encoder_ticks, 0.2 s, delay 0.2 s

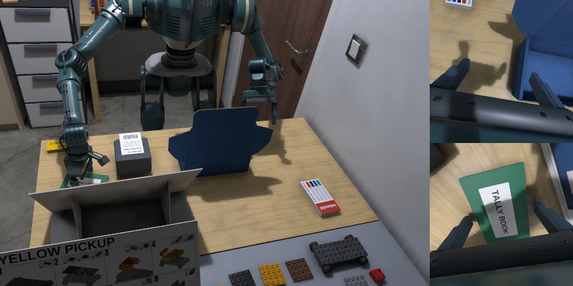R joints 56 42 -62 53 67 -80 -68, 546 -403 20, -2 -1 -100, 97 -25 -2, 110. L joints 10 33 -19 132 19 -96 34, 433 231 146, 57 1 -82, 0 -100 -1, 106. Torso joints 427. Base. Camera 1380 -254 926, -71 24 -66, 22 97 12
2685,2523,1346,2656,2815,1139,1275,110,2159,2427,1836,3551,2266,959,2438,106,427,0,0,2048

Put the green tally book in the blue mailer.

2678,2519,1346,2651,2812,1149,1274,110,2159,2427,1836,3551,2265,960,2437,106,427,0,0,2048
